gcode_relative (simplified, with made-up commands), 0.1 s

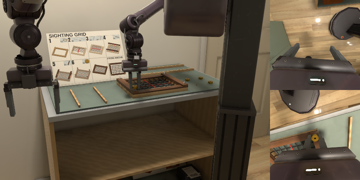R 317 -232 68, -1 0 -100, 89 46 0, 24. L 450 329 161, 0 0 -100, -88 -47 0, 110. Base. Camera -15 939 463, 26 -91 -32, -96 -27 0

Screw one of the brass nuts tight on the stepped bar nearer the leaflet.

T1 G91 G1 X0.1 Y0.1 Z-2.0 A0.0 B0.0 C0.0 S0.3
